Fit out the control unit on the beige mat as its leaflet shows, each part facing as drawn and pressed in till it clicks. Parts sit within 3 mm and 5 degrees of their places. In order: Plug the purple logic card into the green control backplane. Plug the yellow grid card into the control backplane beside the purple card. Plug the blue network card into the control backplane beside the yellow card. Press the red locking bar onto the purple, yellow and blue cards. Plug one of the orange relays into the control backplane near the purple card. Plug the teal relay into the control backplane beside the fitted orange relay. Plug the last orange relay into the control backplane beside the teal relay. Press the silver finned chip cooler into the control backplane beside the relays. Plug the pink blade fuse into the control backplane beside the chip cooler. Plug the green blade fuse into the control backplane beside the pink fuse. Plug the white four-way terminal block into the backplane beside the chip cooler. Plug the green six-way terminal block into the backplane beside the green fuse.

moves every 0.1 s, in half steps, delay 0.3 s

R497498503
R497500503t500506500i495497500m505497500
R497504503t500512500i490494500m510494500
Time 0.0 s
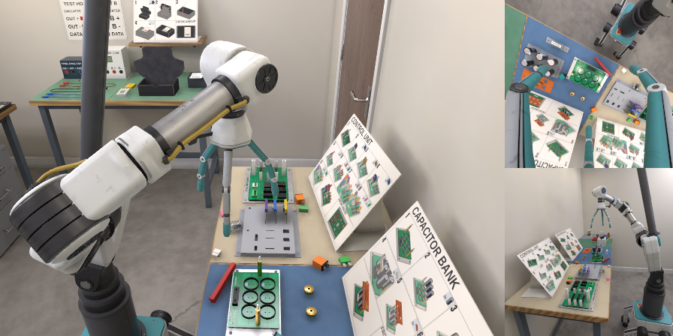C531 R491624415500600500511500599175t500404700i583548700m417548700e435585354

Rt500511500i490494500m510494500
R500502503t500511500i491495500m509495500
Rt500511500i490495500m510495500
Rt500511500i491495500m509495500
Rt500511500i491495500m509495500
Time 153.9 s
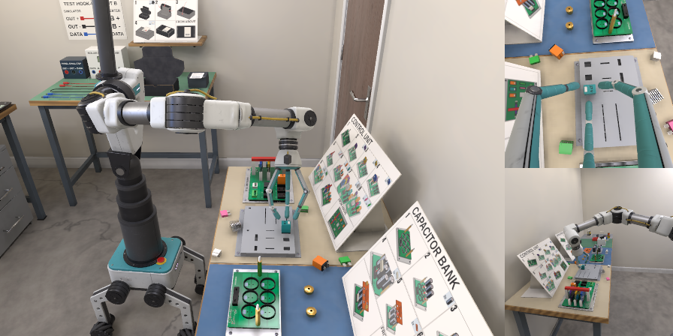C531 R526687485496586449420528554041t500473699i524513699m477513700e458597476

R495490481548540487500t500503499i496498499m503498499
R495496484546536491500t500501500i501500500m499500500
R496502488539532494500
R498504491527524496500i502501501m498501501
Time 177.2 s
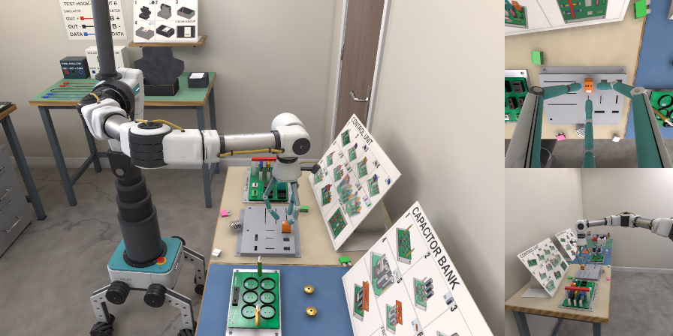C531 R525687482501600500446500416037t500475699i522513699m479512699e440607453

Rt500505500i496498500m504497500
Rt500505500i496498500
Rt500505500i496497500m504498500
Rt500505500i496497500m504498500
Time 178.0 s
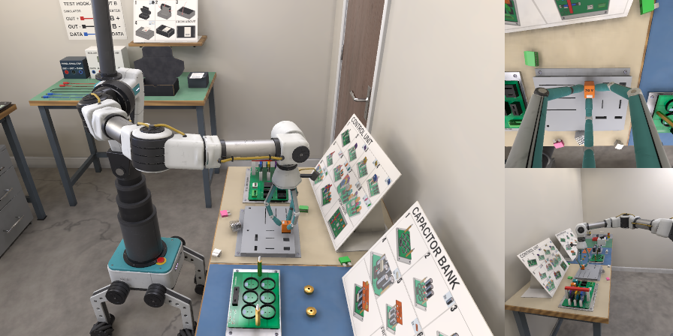C531 R525692482501600500446500416023t500483700i517510700m485509700e440610453

Ri484491494
hold
Ri485489494
Rt500510497
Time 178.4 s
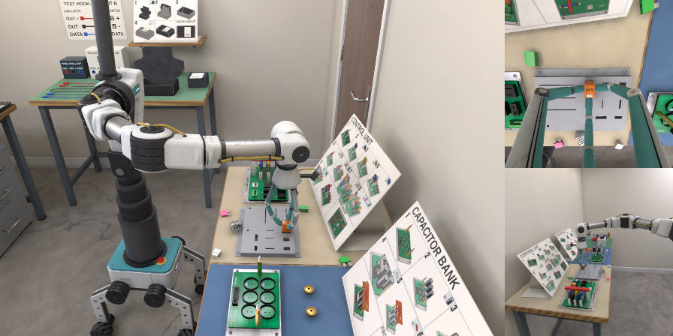C531 R525692482501600500446500416020t500485699i516510699m487508699e440610453

hold
hold
R498474501t500517494i477485490m520488491
R499450508t500524491i469480485m528484487
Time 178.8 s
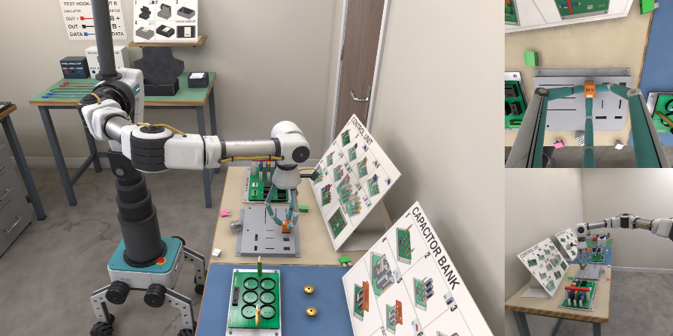C531 R525692482501600500446500416019t500485699i516510699m487508699e440610453

R498440535t500524490i468479484m529484486
R495448571
R496468603501498502500e534480532
R497480621t500523491
R496492632
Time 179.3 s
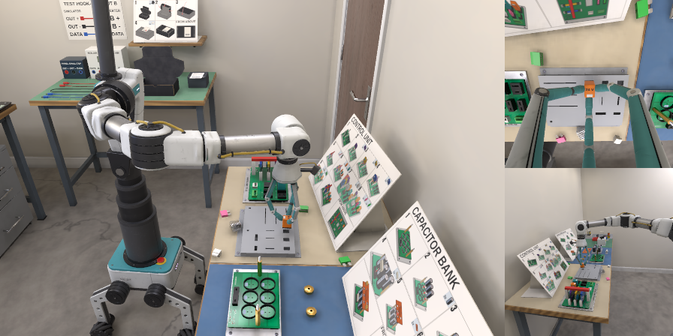C531 R525687484501600500446500416017t500486698i515510699m489507698e440608454

R494498633
R494506633
R495512627
R496520609i468478483
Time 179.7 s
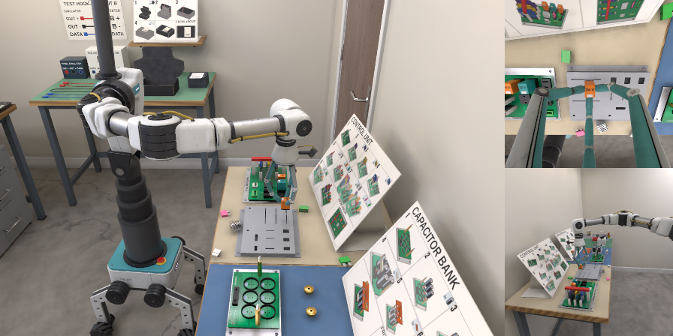C531 R525683505500600500446500416017t500486698i515510699m489507698e448604462

R497524582500498500500
R498518548
R498508523
hold
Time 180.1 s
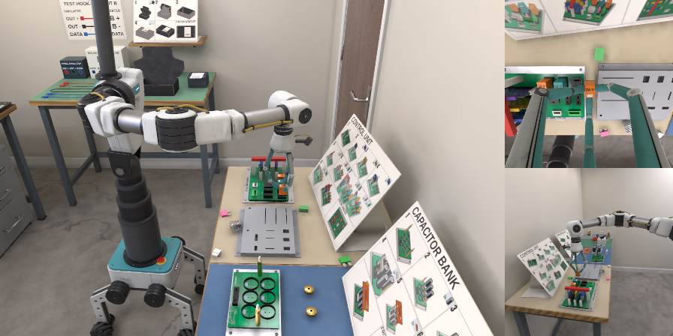C531 R524685524500600500446500416017t500486698i515510699m489507698e454605469

hold
Ri469477483
hold
hold
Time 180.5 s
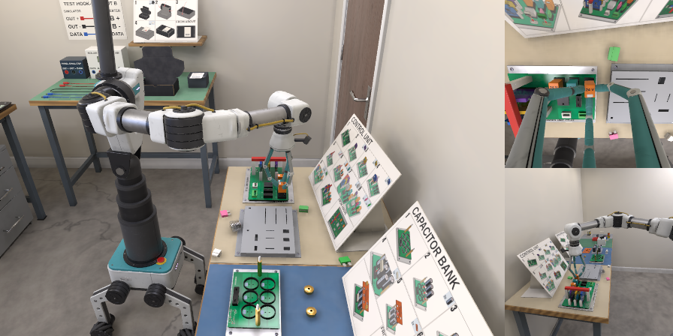C531 R524687530500600500447500415017t500486698i515510699m489507698e457606472

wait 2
R497502505496504498500
R495506507491506495500
R493510508
R495510507493502495500
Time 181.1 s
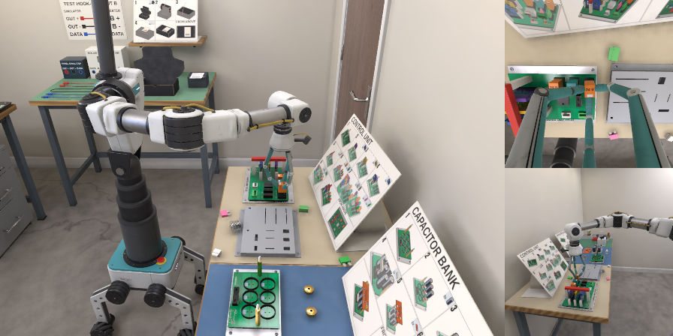C531 R524687530500600500447500415017t500486698i515509699m489507698e457606472

R497510505
R497512503
R498516501t501524491i466475482m529482486
R498520501t501528489i462473478m533480482
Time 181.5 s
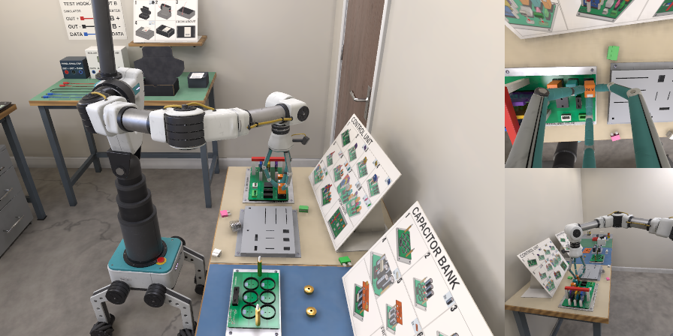C531 R524689530503600496445498417017t500486698i515509699m489507698e458605473

R500524500t501531487i458471475m537478480
R500530500t501533486i456470473m538477478
R499534498t501533486
R499538498t500534485i457475476m539477477
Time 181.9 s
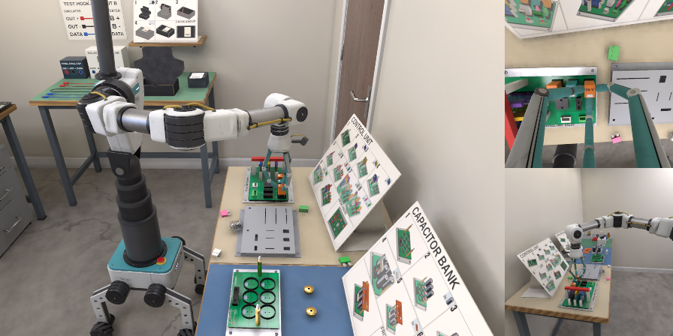C531 R524690530504600495445498417017t500486698i515509699m489507698e458606473

R500532500500500503500
hold
hold
hold
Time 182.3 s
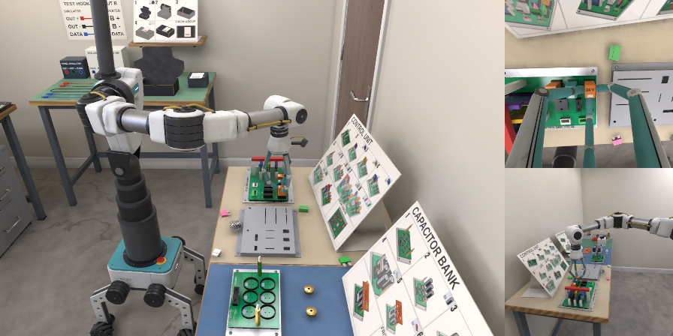C531 R524692530504600496445499417016t500487697i515510698m490507697e458607473

R500518497t500525490i466476482m530480485
R500510497t500516495i477484491m519487492e497498497
R499502498t500506499i492494498m507495498
R499498498t500500499i500500501m501500500
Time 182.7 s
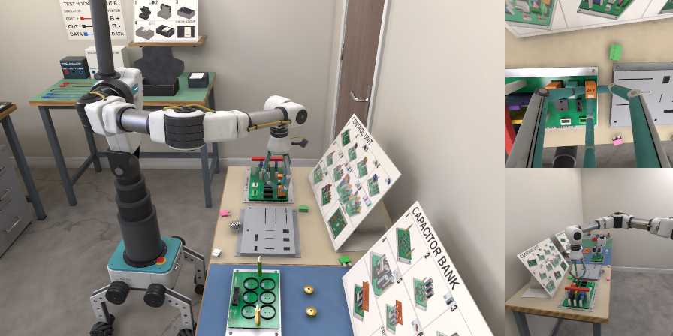C531 R524692531503600495445498417015t500488697i514512698m491508696e458607473

Rt500500499i501500500m500501500
Rt500499499i501501499m500500499
Rt500499500i501501499m499500500
Rt500498500i502501500m499501500
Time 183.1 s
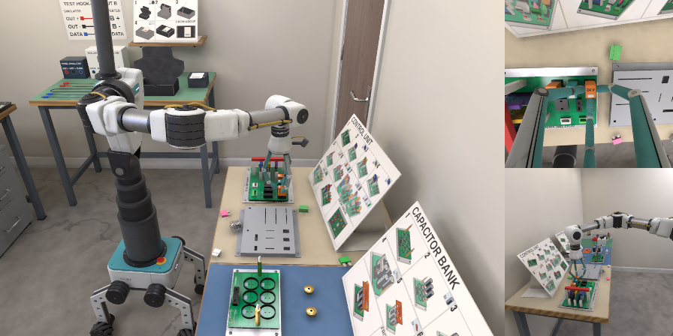C531 R524692531502600495445497417020t500486697i515513700m489509697e458606474

Ri501500500
hold
R498484501
R498462501
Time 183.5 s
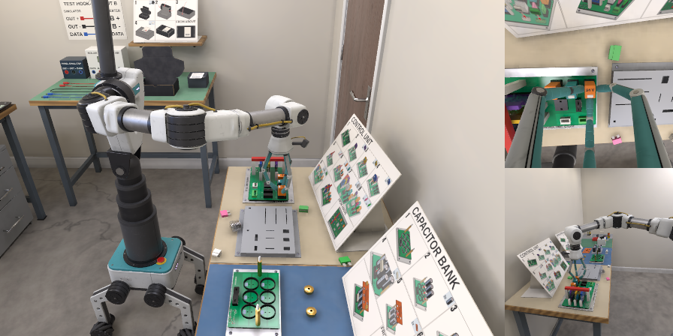C531 R524692530502600495445497417023t500484697i517514699m487510697e458606473

R493448498499510498500
R485452491497528497500t500501500
R468466477496546495500t500493501i506502500m492503501
R445478457493560495500t500489502i508502501m489504502
